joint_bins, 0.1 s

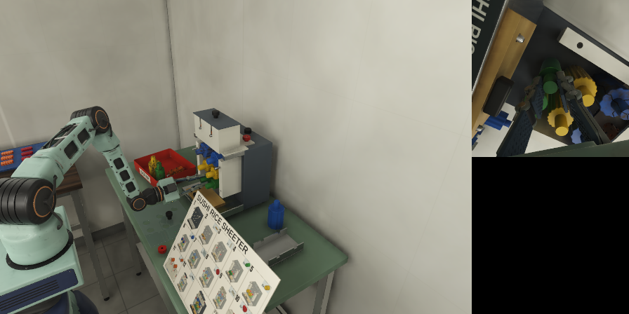R joints -55 76 -15 104 -130 77 -126, 613 263 120, 100 0 -2, 1 71 70, 23. Torso joints 434. Base. Camera 137 -758 841, 47 74 -48, 84 -54 0

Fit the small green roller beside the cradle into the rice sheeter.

128 128 128 128 128 128 128 0 128 128 128 128
